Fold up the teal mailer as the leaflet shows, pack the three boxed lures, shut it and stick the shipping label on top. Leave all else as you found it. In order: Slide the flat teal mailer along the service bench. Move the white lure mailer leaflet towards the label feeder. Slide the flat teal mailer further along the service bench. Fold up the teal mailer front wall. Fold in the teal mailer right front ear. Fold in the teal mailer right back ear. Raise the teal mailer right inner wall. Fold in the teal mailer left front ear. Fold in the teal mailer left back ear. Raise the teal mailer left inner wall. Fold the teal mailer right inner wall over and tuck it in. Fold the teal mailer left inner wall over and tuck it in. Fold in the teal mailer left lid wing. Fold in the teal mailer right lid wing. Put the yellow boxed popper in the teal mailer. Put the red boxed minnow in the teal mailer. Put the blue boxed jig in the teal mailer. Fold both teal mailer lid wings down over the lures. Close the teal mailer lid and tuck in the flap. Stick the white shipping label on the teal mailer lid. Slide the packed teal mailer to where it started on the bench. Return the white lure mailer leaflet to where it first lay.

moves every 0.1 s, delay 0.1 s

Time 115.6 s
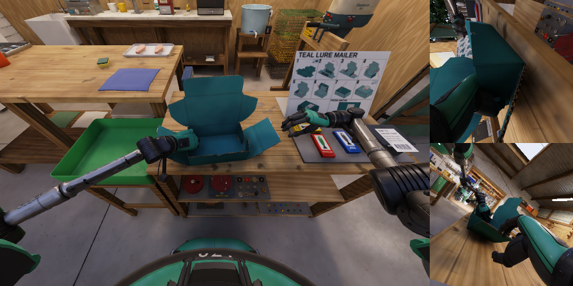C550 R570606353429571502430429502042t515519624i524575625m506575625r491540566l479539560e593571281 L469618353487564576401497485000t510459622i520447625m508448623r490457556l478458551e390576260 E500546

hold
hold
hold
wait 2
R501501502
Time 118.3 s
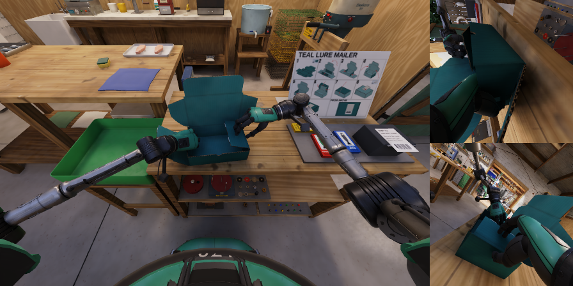C550 R524605350452587493413451489041t515519624i524576625m506574624r491540566l479539560e587578280 L469618354486564576401497485000t510459622i520447625m508448623r490457556l478458551e390576260 E500546

R495506501502500481500m500503501
R495507501502500480500
R495508501502500481500m500502502
R495508501503499481500e501489509
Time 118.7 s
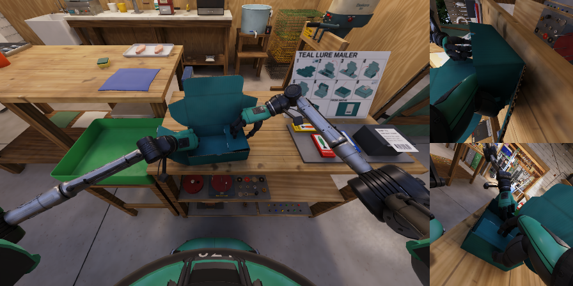C550 R523607349478597496403477487042t515519624i524575625m506577625r491540566l479539560e588575283 L469618354486564576401497485000t510459622i520447625m508448623r490457556l478458551e390576260 E500546

R495509501503499481500
R496509501502500481500
R497510501502500481500t500503500i500498500m500499500
R497511501502500481500t500506500m500496499
